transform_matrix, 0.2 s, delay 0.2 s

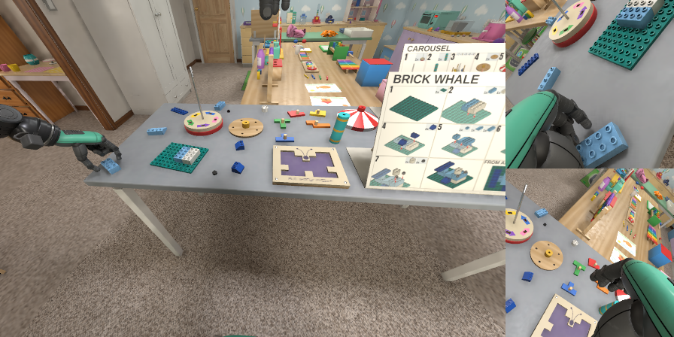R 544 15 394, 0 0 -100, 100 0 0, 96, tips 15 -12 123, 21 106 124, 4 106 125, -13 107 122, -28 104 102. L 595 532 27, 1 -1 -100, -85 53 -1, 34, tips 15 -14 124, 15 -81 126, 6 -44 74, -10 -40 66, -21 -39 60. Base. Head 5 28. Camera 216 8 401, 71 8 -70, 8 -100 -2
right matrix: 0.000 1.000 -0.001 0.544 1.000 0.000 0.000 0.015 0.000 -0.001 -1.000 0.394; gripper: 0.096; thumb: 0.015 -0.012 0.123; index: 0.021 0.106 0.124; middle: 0.004 0.106 0.125; ring: -0.013 0.107 0.122; little: -0.028 0.104 0.102
left matrix: -0.527 -0.850 0.005 0.595 -0.850 0.527 -0.008 0.532 0.004 -0.009 -1.000 0.027; gripper: 0.034; thumb: 0.015 -0.014 0.124; index: 0.015 -0.081 0.126; middle: 0.006 -0.044 0.074; ring: -0.010 -0.040 0.066; little: -0.021 -0.039 0.060
base: 0.000 0.000 0.000
head: 0.086 0.490

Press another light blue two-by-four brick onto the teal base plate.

left matrix: -0.526 -0.851 0.006 0.595 -0.851 0.526 -0.007 0.532 0.003 -0.009 -1.000 0.022; gripper: 0.026; thumb: 0.015 -0.019 0.124; index: 0.015 -0.071 0.125; middle: 0.006 -0.043 0.074; ring: -0.010 -0.041 0.065; little: -0.021 -0.040 0.060
